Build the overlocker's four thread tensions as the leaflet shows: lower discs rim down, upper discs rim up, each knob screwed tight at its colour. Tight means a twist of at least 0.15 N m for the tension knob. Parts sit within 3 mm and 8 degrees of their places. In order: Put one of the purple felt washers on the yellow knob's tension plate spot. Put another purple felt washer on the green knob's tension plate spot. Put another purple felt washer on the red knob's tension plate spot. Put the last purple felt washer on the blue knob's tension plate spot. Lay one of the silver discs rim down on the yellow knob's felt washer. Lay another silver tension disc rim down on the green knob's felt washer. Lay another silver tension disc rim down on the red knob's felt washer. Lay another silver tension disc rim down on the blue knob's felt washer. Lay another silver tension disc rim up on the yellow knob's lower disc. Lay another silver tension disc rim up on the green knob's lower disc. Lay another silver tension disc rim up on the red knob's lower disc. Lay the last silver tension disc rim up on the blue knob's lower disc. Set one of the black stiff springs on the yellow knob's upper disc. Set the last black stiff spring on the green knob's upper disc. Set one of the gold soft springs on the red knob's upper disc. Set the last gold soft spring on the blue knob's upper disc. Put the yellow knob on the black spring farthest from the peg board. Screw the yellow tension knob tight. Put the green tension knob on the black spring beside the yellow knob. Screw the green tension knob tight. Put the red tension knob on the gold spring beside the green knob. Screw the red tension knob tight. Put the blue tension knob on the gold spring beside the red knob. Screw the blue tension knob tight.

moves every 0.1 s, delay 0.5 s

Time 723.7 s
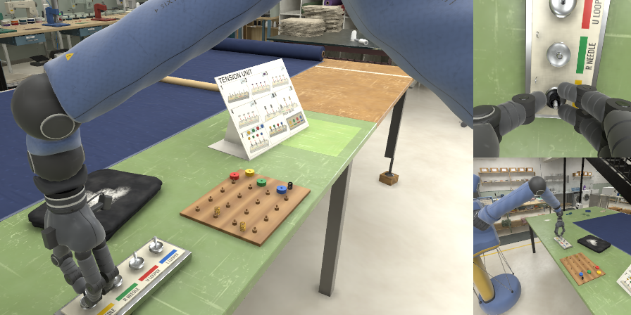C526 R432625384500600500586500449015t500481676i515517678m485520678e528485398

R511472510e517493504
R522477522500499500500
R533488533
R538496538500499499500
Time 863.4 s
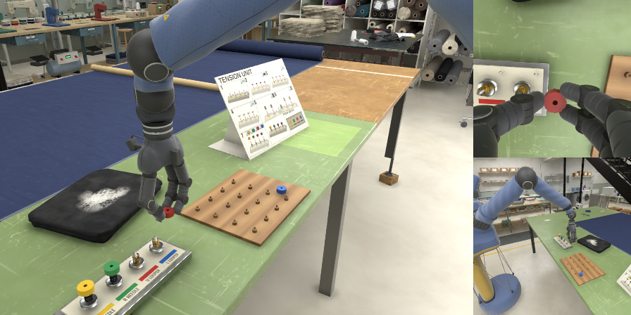C526 R458615431500600501548499588017t500480676i515519678m485520678e554474402

R497503490500493500500
hold
R501498499
hold
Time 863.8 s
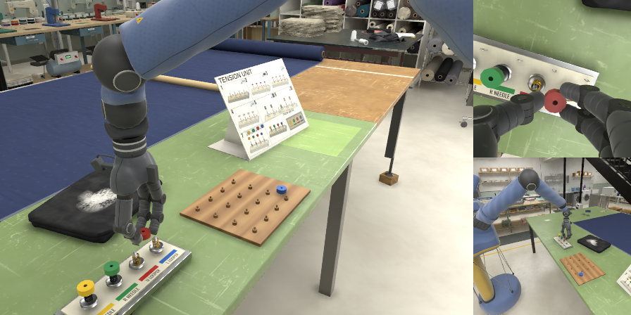C526 R450616413500600500527500596017t500480676i515519678m485520678e548476401

hold
R499498498
R498499497
R499501497
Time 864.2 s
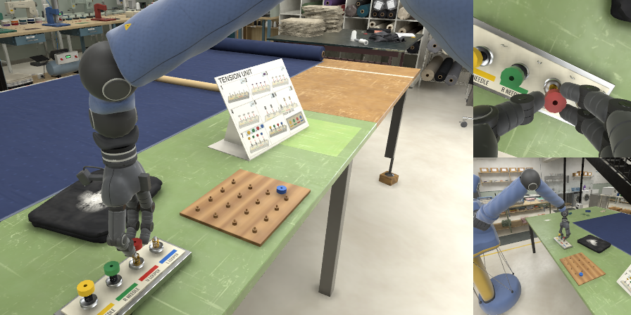C526 R447617408501600501515499599017t500480676i515519678m485520678e545476400

R500502498
R501502499500500501500
R501501499
R501501499
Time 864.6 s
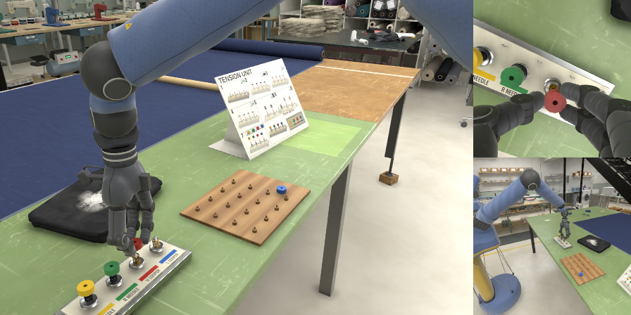C526 R447617408500600500515500599017t500480676i515519678m485520678e545476400

hold
R500500498
R501500498
R501500499
